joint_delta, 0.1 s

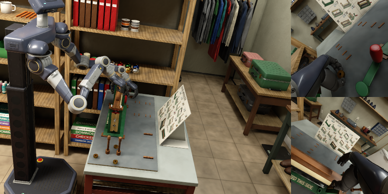R joints 16 55 -56 102 25 -100 53, 513 -34 279, -1 8 -100, 100 1 -1, 54, tips 15 12 124, 24 81 125, 7 81 125, -10 40 66, -22 39 59. L joints 52 48 -56 44 59 -46 -35, 601 425 25, 0 0 -100, -99 16 0, 21, tips 16 -28 124, 23 -64 125, 6 -64 125, -10 -40 64, -21 -40 58. Torso joints 667. Base. Camera 584 -1648 1114, 6 89 -46, 99 1 14

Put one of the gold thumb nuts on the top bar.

R500500500501500500500501t500500500i500500500m500500500r500500500l500500500 L511505498530487478523485t500492498i500505498m500505498r500500498l500500498 B500500500
